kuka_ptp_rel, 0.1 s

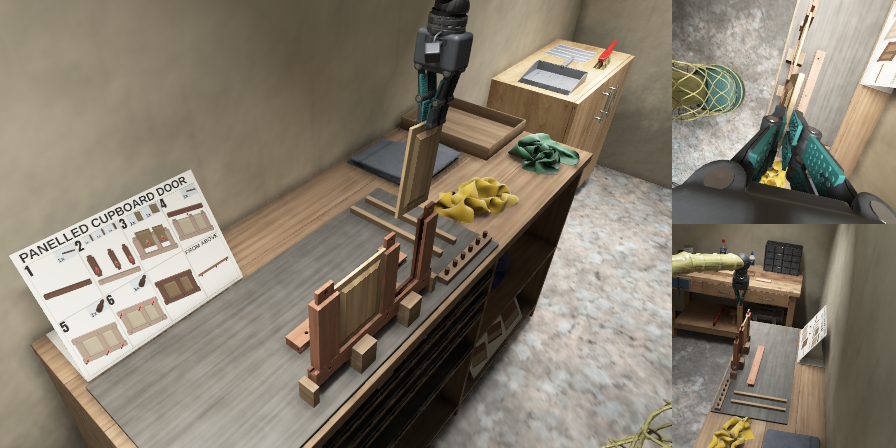R joints 144 11 46 82 -28 -76 -36, 752 40 507, 0 11 -99, 98 -21 -2, 7. Torso joints 679. Base. Camera 487 867 918, 39 -69 -61, -87 -49 0

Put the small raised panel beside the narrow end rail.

PTP_REL {A1 -0.16, A2 -0.03, A3 0.00, A4 0.17, A5 -0.21, A6 0.14, A7 0.08}
GRIP(5.2)
